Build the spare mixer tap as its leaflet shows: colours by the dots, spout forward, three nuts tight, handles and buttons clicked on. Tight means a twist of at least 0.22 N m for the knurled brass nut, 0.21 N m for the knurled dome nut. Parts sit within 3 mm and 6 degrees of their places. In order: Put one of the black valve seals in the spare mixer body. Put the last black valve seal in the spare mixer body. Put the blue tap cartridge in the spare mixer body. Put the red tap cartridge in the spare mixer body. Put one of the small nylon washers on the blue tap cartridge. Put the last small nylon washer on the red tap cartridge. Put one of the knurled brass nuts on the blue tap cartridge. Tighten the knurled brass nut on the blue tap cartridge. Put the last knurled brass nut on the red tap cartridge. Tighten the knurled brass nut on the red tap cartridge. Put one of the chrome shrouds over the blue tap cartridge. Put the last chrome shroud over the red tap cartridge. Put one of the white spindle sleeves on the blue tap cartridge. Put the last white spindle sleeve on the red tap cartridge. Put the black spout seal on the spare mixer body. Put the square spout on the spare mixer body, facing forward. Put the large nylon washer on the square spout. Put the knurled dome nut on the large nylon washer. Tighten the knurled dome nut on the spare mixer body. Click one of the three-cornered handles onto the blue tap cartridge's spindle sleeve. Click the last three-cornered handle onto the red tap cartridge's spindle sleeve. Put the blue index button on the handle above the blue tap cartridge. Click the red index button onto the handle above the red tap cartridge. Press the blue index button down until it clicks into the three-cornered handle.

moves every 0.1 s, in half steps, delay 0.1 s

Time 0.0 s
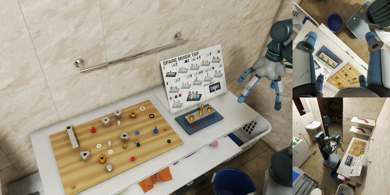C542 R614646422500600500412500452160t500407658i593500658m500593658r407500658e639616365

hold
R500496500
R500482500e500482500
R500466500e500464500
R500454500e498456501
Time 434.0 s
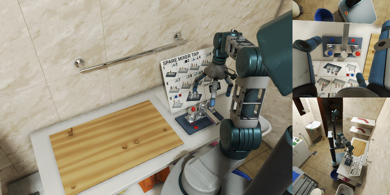C542 R583681463499599489402501520135t500424657i624500638m500578658r376500638e586597401

R525548538481490504500t500512500m500488500
R521540532484492502500t500512500m500489500
R515530524488494501500t500512500m500489500
R509522519491496501500t500512500m500488500e507530537
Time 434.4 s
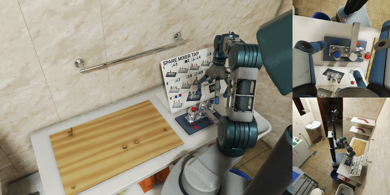C542 R589690471497596473401500513106t500439657i624500638m500564658r376500638e587605420

R505512511t500512500m500488500
Rt500512500m500488500
Rt500512500m500488500
Rt500512500m500488500
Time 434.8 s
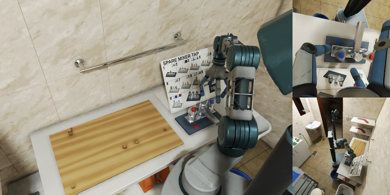C542 R590693474497595469401500511077t500454658i624500638m500550658r376500638e588609425

R500500500500498500500t500512500m500487500
Rt500512500m500487500
R500500500500500500500t500505500m500487500
Rt500505500m500494500
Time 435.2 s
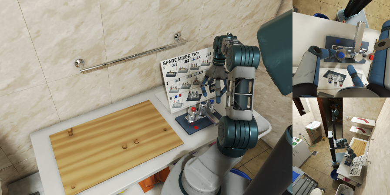C542 R590693474497595469400500510047t500470658i624500638m500535658r376500638e588609425

Rt500504500m500494500
Rt500505499m500494498
R499500498t500501500m500496500
R499508498496500501500
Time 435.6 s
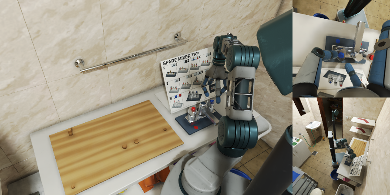C542 R590694474497595469401500510032t500475657i624500638m500526658r376500638e588609425

R499516496488498501500
R498520497486498501500
R496520495486498501500
R499516496
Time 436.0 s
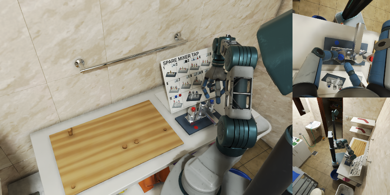C542 R590696473497593463400500509030t500475658i624500638m500524658r376500638e587612429

R502512496
R499510496
R499508496
R499506498
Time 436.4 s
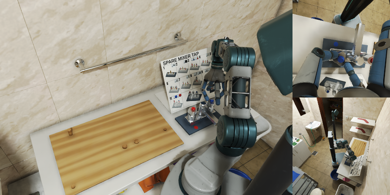C542 R590699472497591460400500509030t500475658i624500638m500524658r376500638e587614431

R500502497
hold
hold
Rt500505500m500494500
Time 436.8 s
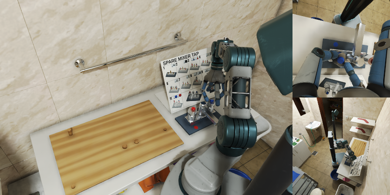C542 R590700471497592460400500509030t500475658i624500638m500524658r376500638e587614431

hold
Rt500506500m500494500
Rt500506500m500494500
Rt500505500m500494500
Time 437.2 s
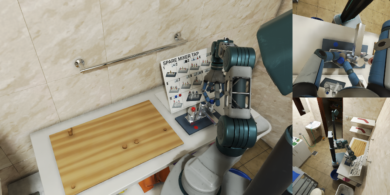C542 R590700471497592460400500509019t500481658i624500638m500519658r376500638e587614431

R500502500t500502499m500496498
Rt500505497i498500502m500491495r502500502
Rt500506496i494500505m500490494r506500505
Ri493500506r507500506
Ri493500506r507500506
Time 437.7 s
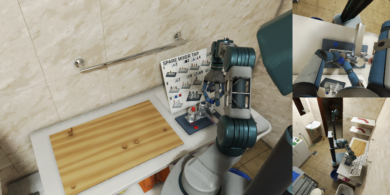C542 R590700471497591460400500509018t500481658i622500640m500519658r378500640e587614431

Ri493500505r507500505
Ri493500505r507500505
hold
Ri494500504r507500504
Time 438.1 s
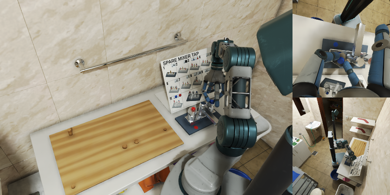C542 R590700471496591460400500509019t500481658i613500647m500519658r387500647e587614431

Ri494500504r506500504
R498500501r506500503
R498496501r505500503
R498492501
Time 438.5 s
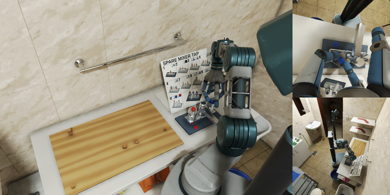C542 R590700471496591460400500509019t500481658i607500651m500519658r394500652e587614431

R500488500
R501488502
R500490500m500493496r501500500
R500492500m500493497
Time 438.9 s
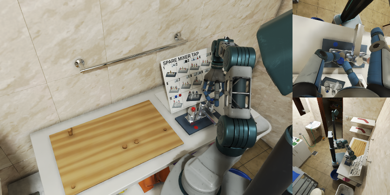C542 R590698472497592460400500509015t500483657i606500652m500517657r397500653e587613430

R499494498
hold
hold
R500500497511492502500
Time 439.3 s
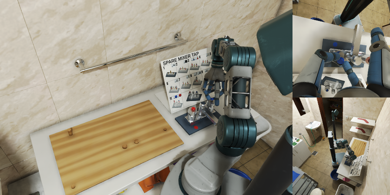C542 R590697471497592460400500509015t500483657i606500652m500517657r398500653e587613430

R499498496524486505500
R501496492531484505500
R500498493531482505500
R499500496530482503500
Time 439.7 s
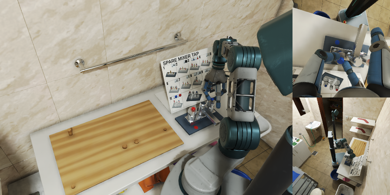C542 R590697471497596473400497501015t500483657i606500652m500517657r398500653e588608422

R501498494531482502500
R500498493530482500500
R500498493530484500500
R501500494530484498500
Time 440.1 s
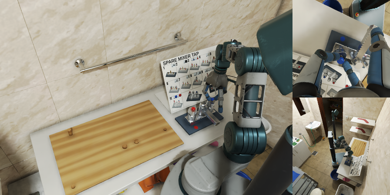C542 R590697470498600494401497486015t500483657i606500652m500517657r398500653e590602409

R500500500500500500500
hold
hold
hold
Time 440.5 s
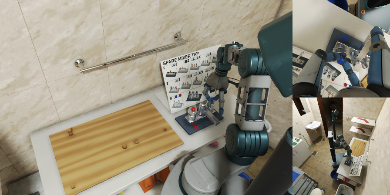C542 R590697471498600500402498483015t500483657i606500652m500517657r398500653e590601405

hold
hold
R501494504499500498500
R501486504500508497500
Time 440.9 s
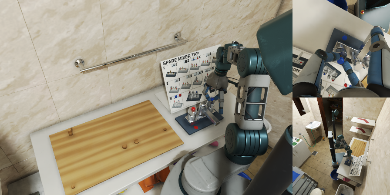C542 R590697470498600500401498483015t500483657i606500652m500517657r398500653e590601405

R501488504500542497500
R500496503499580498500
R500498500500600500500
R500500500500604500500
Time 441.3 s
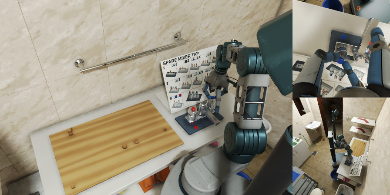C542 R590695471500600500401500513015t500483657i606500652m500517657r398500653e589600406

R500500500500604500500
R500500500500602500500e500500500
R500500500500602500500
R500500497500596500500
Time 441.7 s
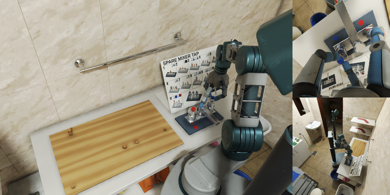C542 R590695471500600500438500578015t500483657i606500652m500517657r398500653e588599406

R497502500498568494500
R496504501496538488500
R494504502495522484500
R494506502495518484500
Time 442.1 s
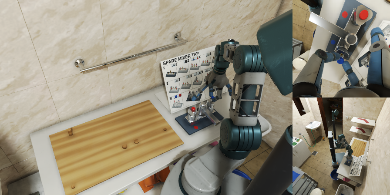C542 R590696471504600498485502599015t500483657i606500652m500517657r398500653e586599407

R494506502495516484500
R496506501497516482500
R496504501497518482500
R496506501498518484500
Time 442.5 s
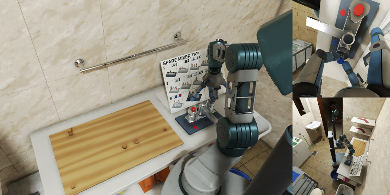C542 R589697471515599494498506600015t500483657i606500652m500517657r398500653e581600411

R497508502
R500510500499504496500
hold
hold
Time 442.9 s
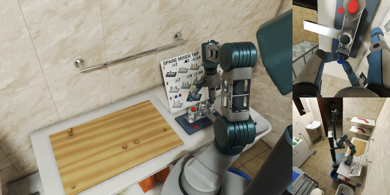C542 R589698471522597492508507599015t500483657i606500652m500517657r398500653e577601415

hold
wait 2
R498502501
hold
hold
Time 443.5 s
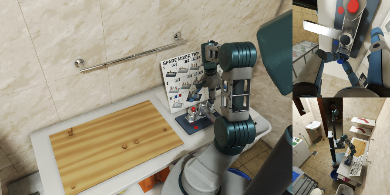C542 R589699471522597492508507599015t500483657i606500652m500517657r398500653e577601415

hold
R499502498
R499504498
R499504498
R500504500
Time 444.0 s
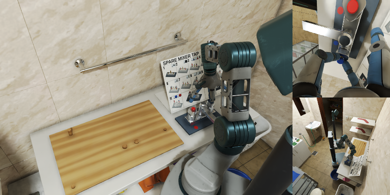C542 R589699471522597492508507599015t500483657i606500652m500517657r398500653e577601415

R500504500
R500504500
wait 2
R500502500t500502499m500496498
Rt500500501m500501500
Rt500498500m500502500
R502500499t500495500m500504500
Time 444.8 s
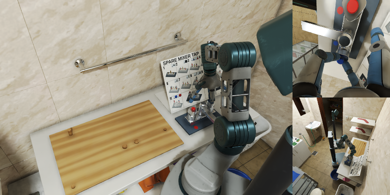C542 R589700471522597492508507599016t500483657i606500652m500518658r398500653e577601415

R502494499
R500486500501500502500t500498500
R502484499505500514500t500499500i508500494m500502500r490500494
R506484498509500523500i512500492r484500490
